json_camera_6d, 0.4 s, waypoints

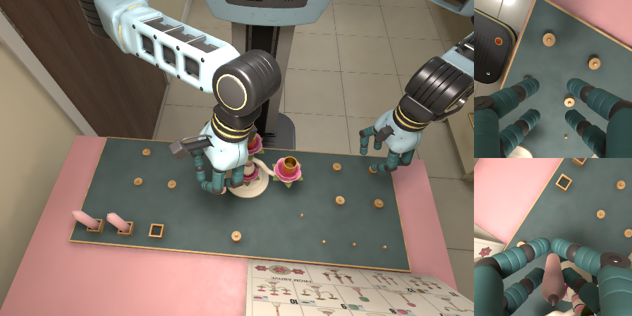R -47 36 525, -27 59 76, -49 -76 42, 0, tips 18 -10 128, 19 6 127, -19 16 130, -19 -16 131. L 313 -5 634, 1 48 87, 36 81 -45, 26, tips 19 21 131, 19 -21 131, -19 -21 131, -19 21 131. Base. Camera 696, -1 -48 -87
{"right": {"position": [-0.047, 0.036, 0.525], "rotation": [-0.831, 0.254, -0.495, -0.487, -0.764, 0.424], "gripper": 0.000, "thumb": [0.018, -0.010, 0.128], "index": [0.019, 0.006, 0.127], "middle": [-0.019, 0.016, 0.130], "ring": [-0.019, -0.016, 0.131]}, "left": {"position": [0.313, -0.005, 0.634], "rotation": [0.932, -0.321, 0.170, 0.363, 0.814, -0.453], "gripper": 0.026, "thumb": [0.019, 0.021, 0.131], "index": [0.019, -0.021, 0.131], "middle": [-0.019, -0.021, 0.131], "ring": [-0.019, 0.021, 0.131]}, "base": [0.000, 0.000, 0.000]}

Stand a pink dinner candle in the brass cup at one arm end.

{"right": {"position": [0.050, -0.018, 0.494], "rotation": [-0.654, 0.455, -0.605, -0.726, -0.601, 0.333], "gripper": 0.000, "thumb": [0.019, -0.011, 0.128], "index": [0.019, 0.005, 0.126], "middle": [-0.019, 0.005, 0.126], "ring": [-0.019, -0.005, 0.126]}, "left": {"position": [0.313, -0.005, 0.633], "rotation": [0.932, -0.319, 0.175, 0.363, 0.814, -0.454], "gripper": 0.026, "thumb": [0.019, 0.021, 0.131], "index": [0.019, -0.022, 0.131], "middle": [-0.019, -0.021, 0.132], "ring": [-0.019, 0.021, 0.131]}, "base": [0.000, 0.000, 0.000]}
